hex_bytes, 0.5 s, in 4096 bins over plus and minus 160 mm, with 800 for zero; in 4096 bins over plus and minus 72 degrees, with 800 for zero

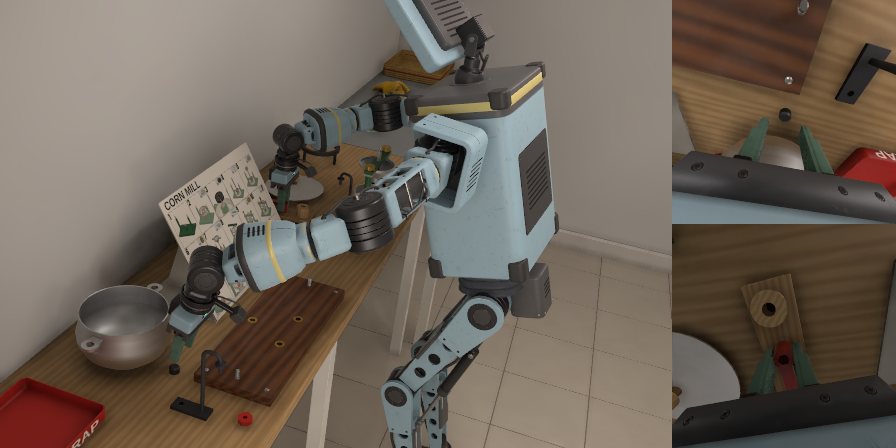R -55 989 1954, 0 100 0, -29 0 -96, 24. L -216 956 1211, -24 97 8, -34 0 -94, 42. Base. Camera 1020, 5 47 88, 99 -10 0

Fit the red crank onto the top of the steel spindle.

8028026FF7FF8007FAFFF8008008008008008009D2800800800
